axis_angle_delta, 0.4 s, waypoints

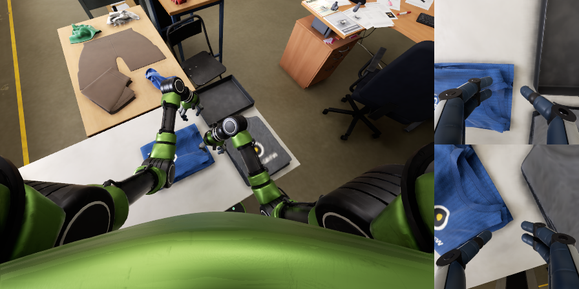R 392 14 128, -5 8 -100, 2 -100 -8, 49, tips 0 -34 145, 12 32 146, -12 32 146. L 595 124 126, -5 9 -99, 38 -92 -11, 46, tips 0 32 145, 12 -31 146, -12 -32 146. Base. Head -1 66. Camera 92 -1 880, 40 -1 -92, -2 -100 0

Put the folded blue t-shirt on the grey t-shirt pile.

right position: -1.2 1.4 -4.4; rotation: -0.01 -0.02 -1.00 12.0; gripper: 5.1; thumb: 0.0 -0.1 0.0; index: 0.0 0.1 0.0; middle: 0.0 0.1 0.0
left position: 0.3 3.7 -5.1; rotation: 0.05 0.12 -0.99 30.7; gripper: 4.6; thumb: 0.0 0.1 0.0; index: 0.0 0.0 0.0; middle: 0.0 0.1 0.1
base: 0.0 0.0 0.0
